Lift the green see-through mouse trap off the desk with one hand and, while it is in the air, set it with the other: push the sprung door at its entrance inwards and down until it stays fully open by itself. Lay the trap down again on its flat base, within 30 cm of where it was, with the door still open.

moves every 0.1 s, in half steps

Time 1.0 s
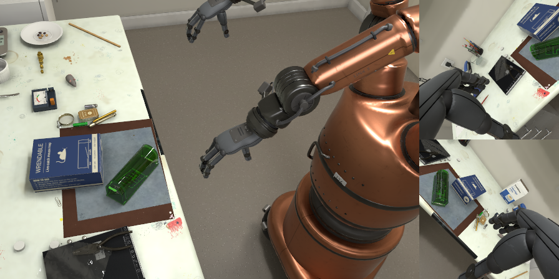C549 R511664481500600500405500468081t513490603i518589604m503590605r489590602e601582506 L521670382500600500595500532081t513510603i518411604m503411605r489410602e613589402

hold
R500504500 L500504500
R500516500e500518500 L500516500e500518500
R500534500e502536501 L500534500e500536500
R500546500e500546500 L500546500e500546500
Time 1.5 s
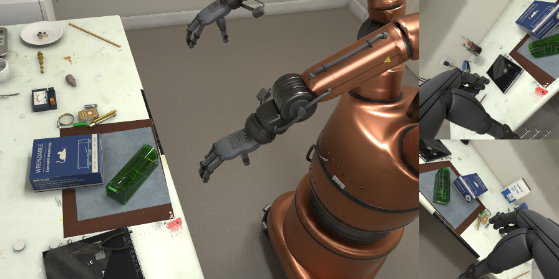C549 R511669481501600500405501468081t513490603i518589604m503590605r489590602e601586505 L521676382500600500595500532081t513510603i518411604m503411605r489410602e612593402

R500552500e496544499 L500552500e497546500
R502550501e496542499 L502550501e497544500
R502544501e500540500 L500544500e500542500
R500538500e500542500 L500538500e500540500
R500536500e502540501 L501538498e503540500
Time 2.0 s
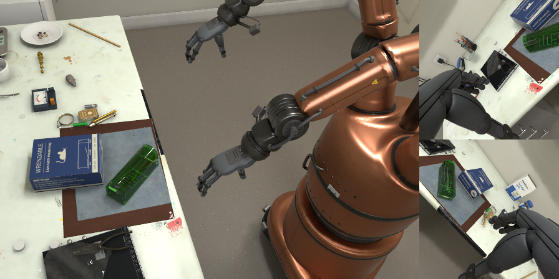C549 R511682481501600500405501468081t513490603i518589604m503590605r489590602e600597505 L521688383500600500595500531081t513510603i518411604m503411605r489410602e612605402

R500532500e504540501 L500530500e504538501
R500518500e507530500 L500516500e506528499
L502504501
hold
hold
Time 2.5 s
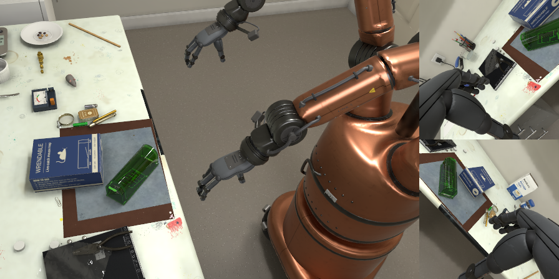C549 R511685481500600500405500468081t513490603i518589604m503590605r489590602e601604505 L521691383500600500595500531081t513510603i518411604m503411605r489410602e613611402

hold
L498502503500502500500
R503500500 L481506518498508503500
L462510536494516505500
L446518554491522508500
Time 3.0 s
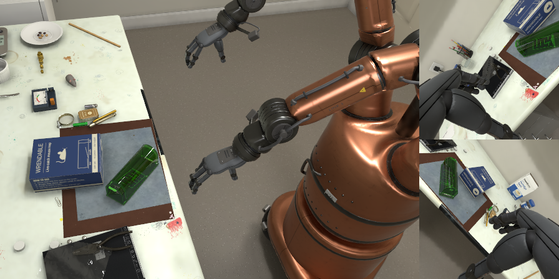C549 R512685481500600500405500468081t513490603i518589604m503590605r489590602e601603505 L516693388497600498597503524081t513510603i518411604m503411605r489410602e610612403

L437522565490526510500
L433526567489530511500
L433528567489532511500
L435532566489534511500
L439534564489534511500
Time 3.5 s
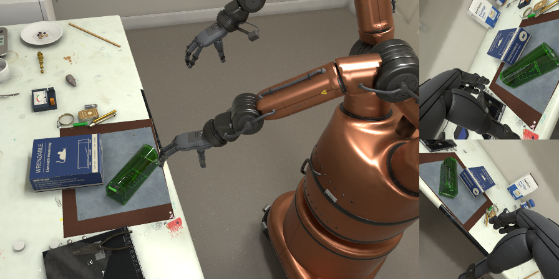C549 R512685481500600500405500468081t513490603i518589604m503590605r489590602e601603505 L498701406486598489599514494081t513510603i518411604m503411605r489410602e599623407

L443536557489532511500
L447538555490532513500
L450540552490534513500
L452542549489534511500
L457542543489532511500
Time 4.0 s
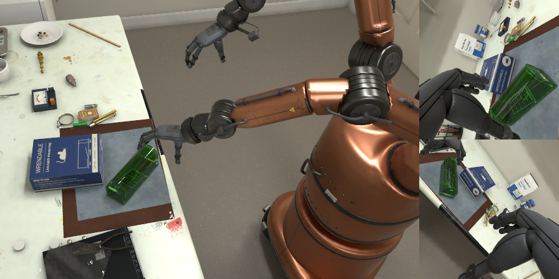C549 R512685481500600500405500468081t513490603i518589604m503590605r489590602e601603505 L483711420472595486590521463081t513510603i518411604m503411605r489410602e588639405

L462542539491530511500
L471536531493524510500
L480530523494518508500
L490516513496512505500
hold
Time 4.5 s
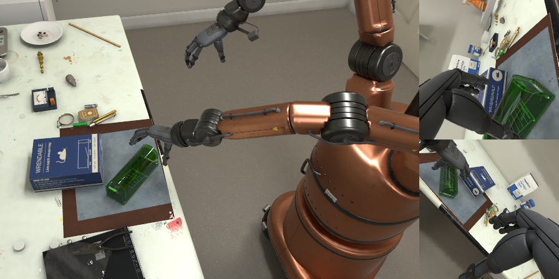C549 R512685481501600500405501468081t513490603i518589604m503590605r489590602e601603505 L477719426463592486581524446081t513510603i518411604m503411605r489410602e583653401

hold
hold
L487526500499500504500t500496501i500505501m500505500r500505500
L474554501497502510500
L470568500i500506501m500505500r500505500
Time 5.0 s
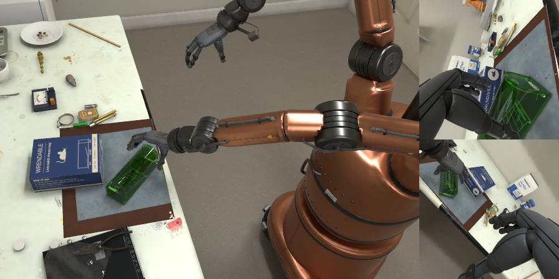C549 R512685481501600500405501468081t513490603i518589604m503590605r489590602e601603505 L474726426459590485579527445079t513507604i518416605m503415605r490414602e581660402

L470560497498502506500t500494500i500505500m500505500r500505500
L476548495t500494500i500505500m500505500r500505500
L485536493t500495500i500504500m500505500r500505500
L491518496t500495500i500504500m500505500r500505500
Lt500494500i500504500m500505500r500505500
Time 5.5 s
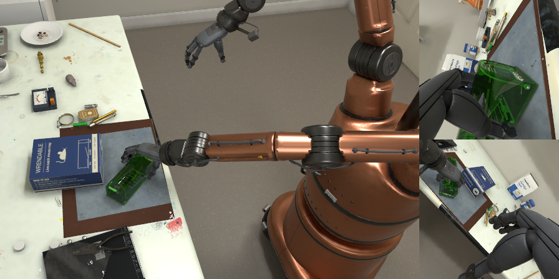C549 R512685481501600500405501468081t513490603i518589604m503590605r489590602e601603505 L469736425458589485578528445064t513499604i518423605m504422605r490422602e579679404

L500500500i500504500m500505500r500505500
Lt500495500i500504500m500505500r500505500
Lt500495500i500504500m500505500r500505500
Lt500499500i500499500m500505500r500505500
Ri501508497m500488501r500493501 Lm500505500r500505500
Ri502506497m500485501r499485503 Lt500493500i500504500m500501500r500501500
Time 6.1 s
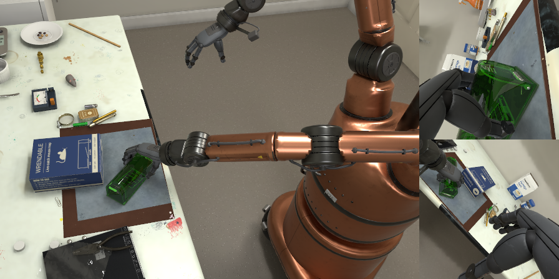C549 R512685481501600500405501468081t513490603i518590604m503587606r489589602e601603505 L469736425457589485578528445057t513496604i518425605m504429605r490429602e579679404

Ri502506497m499487501r497485502 Lt501480499i500511500m500503500r500502500
Ri502506497m499485499r497485501 Lt502469496i500517499m500506499r500503500
Rm500486498r499485500 Lt502469495m500508499r500504500
Ri501506497m501486497r501485499 Lt502469494i500516498m500509498
Ri501506497m501486496r502486498 Lr500505500
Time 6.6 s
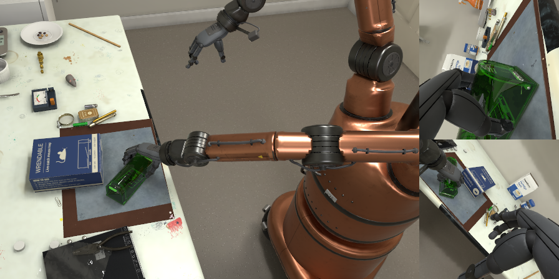C549 R512685481500600500405500468078t513490603i520597601m503563604r487564604e601603505 L469736425458589485578528445051t513493605i518429605m503429605r489429602e579679404

Ri500506497m501487495r502486497
Ri500506497m501487495r502487496
Ri500505496m500488494r502487495
Ri501505496m500489493r501487494
Ri501506495m500489492r501488493
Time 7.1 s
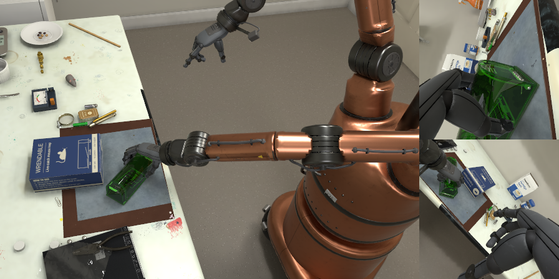C549 R512685481500600500405500468072t513489603i521604596m504544596r490543598e601603505 L469736425458589485578528445051t513493605i518430605m503430605r489429602e579679404

Ri501509493m501490492r501489493
R500504493500498503500i501510492m500491491r502490492 L500490500
R501514478501492506500i501510491m500492491r501490491 L500470500
R502524464500486510500i501508492m500492490r501491491 L501442498
R506532456500484513500m500493490r501492490 L503422500
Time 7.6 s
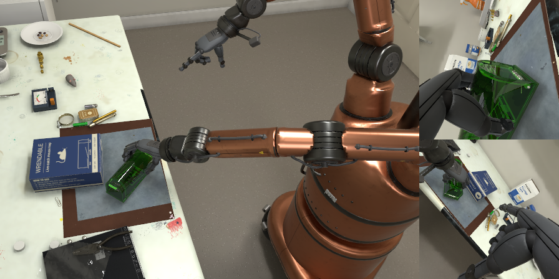C549 R512688477497600500407497463072t513489603i522618585m504530582r492527585e600604505 L469730425458589485578528445051t514493605i518430605m503430605r489429602e579673403

R506534449501482516500m500494490r501493490 L510410497500504500500
R505538444499480517500m500496491r501494491 L519404495500514500500
R505542441501478518500i500500499m500498492r501497492 L529414489500524500500t500469494
R505542441501478518500m500500494r501499494 L539438489501532498500
R505538444501480516500m500501495r500500495 L541460489501534498500
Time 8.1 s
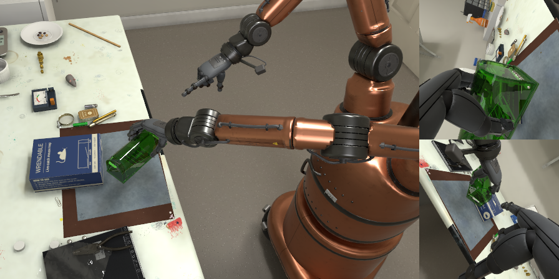C549 R512699462481598499417483446070t513489603i523620582m504524568r493519572e593607504 L475709423456589492569528433051t514493605i518430605m503430605r489429602e583657390

R505534451499482514500m500501496r500501496 L540470488500534500500
R504530458500484513500m500502496r500501496 L534476488500530500500
R504524468500486510500m500502496r500501496 L527482491500524500500
R503516477500490507500m500502496r500501496 L518488496500518500500
Rm500502496r500501496 L508494499t499469494r501504499
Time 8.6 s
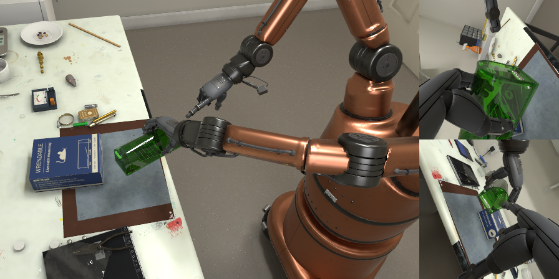C549 R513706452471596496428476436071t513489603i523620581m504526562r493521565e585612502 L483703421455589503550528418051t514493605i518430605m503430605r489429602e587657377

Rm500502497r500501496
Rm500503497r500502496
Rm500503497r499502496
R495502494m500503497r499502497
R485504481504500498500m500503497r499502497
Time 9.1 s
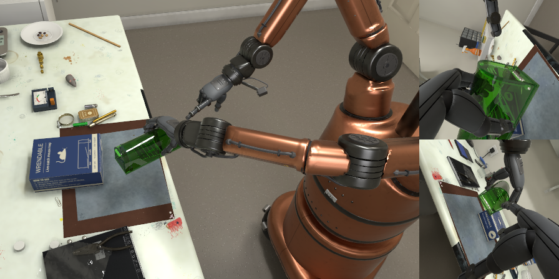C549 R512706451471596495428475435073t513489603i523620581m504531557r493523559e585612501 L483703421455589503550528418051t513493605i518430605m503430605r490429602e587658377

R475506471507500498500m500503497r500502497
R471508465r500502497
R472510468504500498500r500502497 L501498498
R471510473r500502497
R471512475r500503497
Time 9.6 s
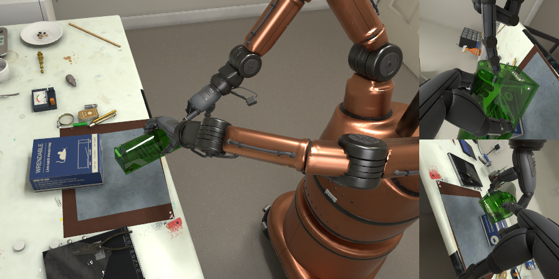C549 R505709443473596500428480434075t513489603i523620581m504534554r492526554e579615492 L483703421455589503550528418051t512493605i518430605m503430605r490429602e587658377

R473516479i500500501r500503497
R476518482i499499503r500503497
R481522485r499503497
R487524490
R491524496i500504495
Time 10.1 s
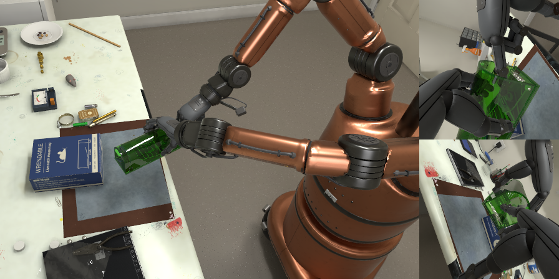C549 R499714438473596499428479434074t513489603i522618584m504534554r492531549e573621487 L483703421455589503550528418051t512493605i518430605m503430605r490429602e587658377

R496520499i501504495
R500518500i502504495
R501512498i503503495
Ri503503495
Ri504503495 Lt502469494i499514499r500505500
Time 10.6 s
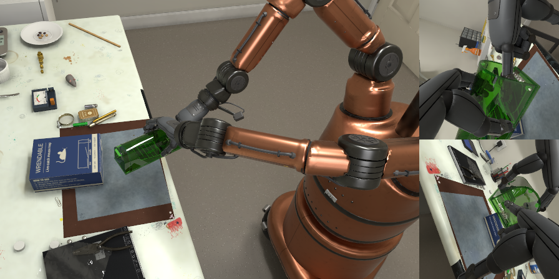C549 R498718438473596499427479435077t513489603i523625575m504534554r491531549e571623487 L483703421455589503550528418051t512493605i518430605m503430605r490429602e587658377

R502500501
R503492502i502500499
R505480504i500497505
R516470509i498494509
R529464522i497494509
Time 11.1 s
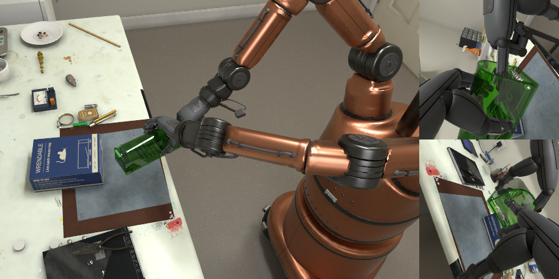C549 R500715439473596499428479434077t513489603i525625576m504534554r491531549e574621488 L483703421455589503550528418051t513493605i517430605m503430605r490429602e587658377

R543464533
R554466541
R554468541i499499500
R548472536
R536480525
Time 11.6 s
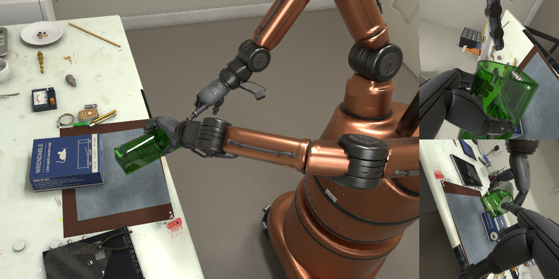C549 R512706449473596499428479434075t513489603i522620582m504534554r491531549e585611497 L483703421455589503550528418051t513493605i517430605m503430605r490429602e587658377

hold
R503498502
hold
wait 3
R500498500
hold
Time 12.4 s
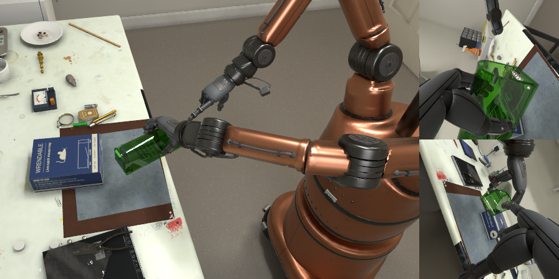C549 R514705450473596500428479434075t513489603i522620581m504534554r491531549e587610498 L483703421455589503550528418051t513493605i517430605m503430605r490429602e587658377

hold
R519492515 L489506504500490500500
R537484528 L478514509498480499500
R549480538 L470518512496472499500
R551482539 L466522512494468501500
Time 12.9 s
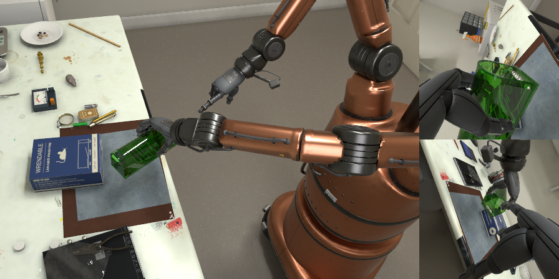C549 R522702456473596499428479434075t513489603i522620581m504534554r491531549e593607503 L478706423456590495562526426051t513493605i517430605m503430605r490429602e585657383

R544484534 L459532511494466501500
R537486528 L457544513494464501500t500470493m501508499
R522492517 L466564512494470501500
L476578509496480502500
L485582503
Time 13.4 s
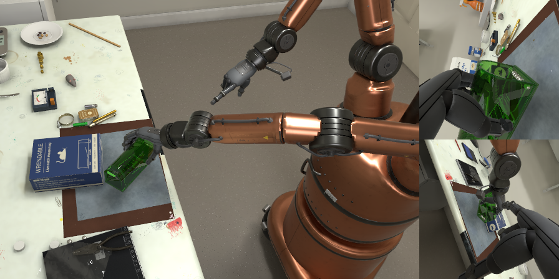C549 R528699461473596499428479434075t513489603i522620581m504534554r491531549e601604508 L469723425459589481579524443051t513493604i517430605m504429605r490429602e580665403

L493572502
L498554499
L500540500
L500526500
L500516500
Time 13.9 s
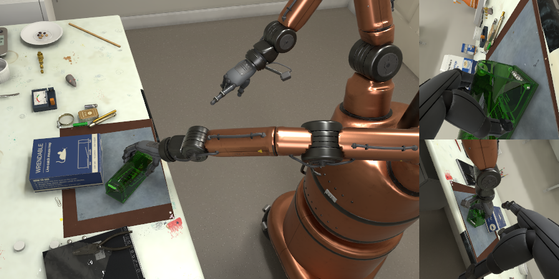C549 R528699461473596500428479434075t513489603i522620581m504534554r491531549e601604508 L469735425459589481579524443051t513493604i517430605m504429605r490429602e579678406

L500510500
L502508501
hold
L500500500
hold
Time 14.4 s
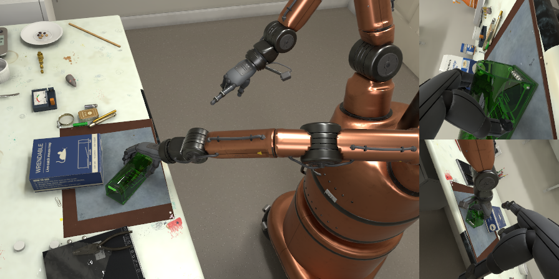C549 R528699461473596500428479434075t513489603i522620581m504534554r491531549e601604508 L469736425459589481579524443051t513493604i517430605m504429605r490429602e579680406

hold
Lt500477496i500511499m500506499r500503500
Lt500492500i500504500m500502500r500501500
Lt500501500i500499500m500499500r500499500
Lt500503500i500497500m500497500r500497500
Lt500504500i500495500m500495500r500495500
Lt500515499i500484499m500484500r500485500
Lt500512500i500491501m500489500r500489500
Lt500507500i500493500
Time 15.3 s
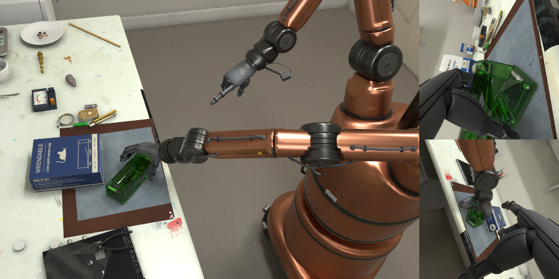C549 R528699461473596500428479434075t513489603i522620581m504534554r491531549e601604508 L469736425459589481579524443080t513508604i518415606m504416605r489416602e579680406

L502498501t500499500
L506488502
L511474506
L517462508
L521452511
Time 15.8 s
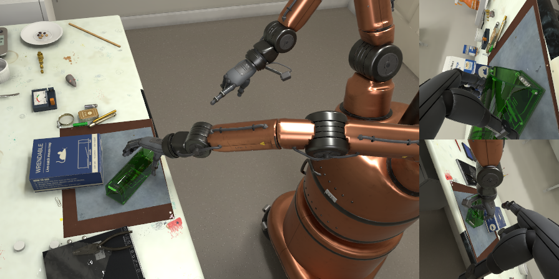C549 R528699461473596500428479434075t513489603i522620581m504534554r491531549e601604508 L471730426459589481579524443078t513506604i518415606m504416605r489415602e579670405

L523440510
L521436509
L515456504
hold
hold
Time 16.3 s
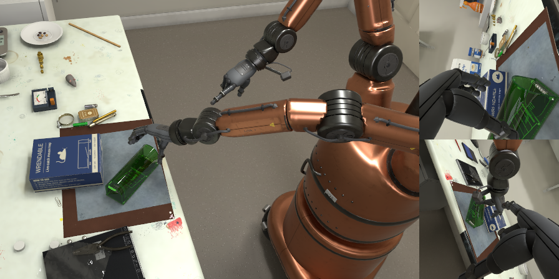C549 R528699461473596500428479434075t513489603i522620581m504534554r491531549e601604508 L475720428459589481579524443078t513506604i518415606m504416605r489415602e582655405

hold
L504478491
L509456479500498500500
L512440469
L513438467
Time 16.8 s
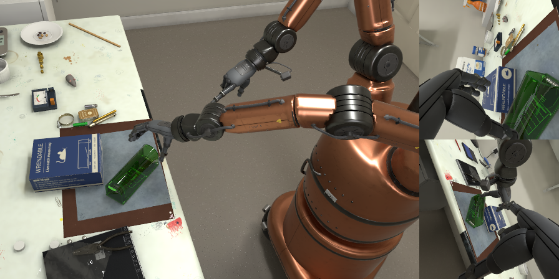C549 R528699461473596500428479434075t513489603i522620581m504534554r491531549e601604508 L477711423459589480579524444078t513506604i518415606m504416605r489415602e584649402

L512442469
L508452473
L505472484
hold
hold
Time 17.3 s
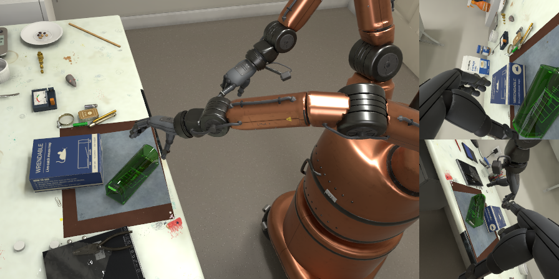C549 R528699461473596500428479434075t513489603i522620581m504534554r491531549e601604508 L478703418459589480579524444078t513506604i518415606m504416605r489415602e587643397

hold
hold
L500498500
hold
hold
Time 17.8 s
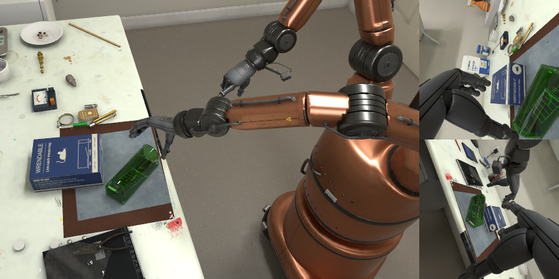C549 R528699461473596500428479434075t513489603i522620581m504534554r491531549e601604508 L478703418459589480579524444078t513506604i518415606m504416605r489415602e587643397

hold
hold
hold
hold
hold
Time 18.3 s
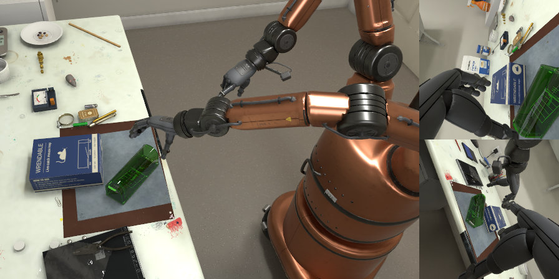C549 R528699461473596500428479434075t513489603i522620581m504534554r491531549e601604508 L478703418459589480579524444078t513506604i518415606m504416605r489415602e587643397

done
